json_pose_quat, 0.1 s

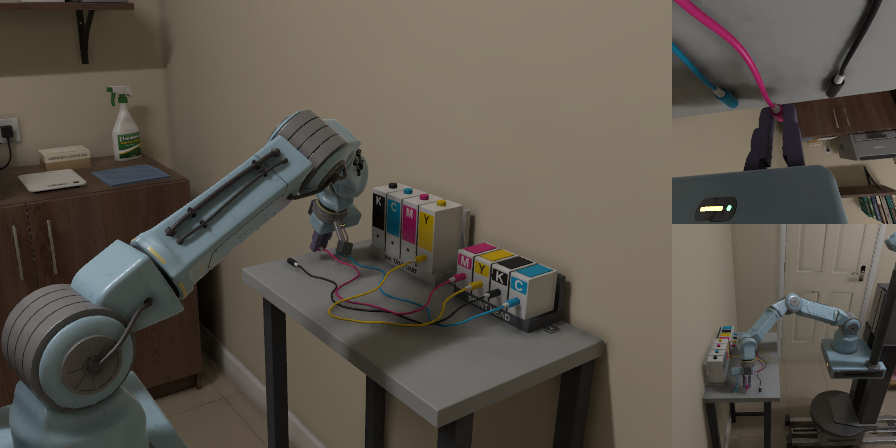R 635 397 35, -2 47 -88, -100 -8 -1, 11. Camera -62 -721 525, 53 79 -32, 83 -55 0
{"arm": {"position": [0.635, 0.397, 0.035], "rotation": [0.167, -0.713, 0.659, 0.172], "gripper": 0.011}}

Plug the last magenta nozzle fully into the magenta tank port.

{"arm": {"position": [0.641, 0.386, 0.051], "rotation": [0.180, -0.660, 0.712, 0.158], "gripper": 0.000}}
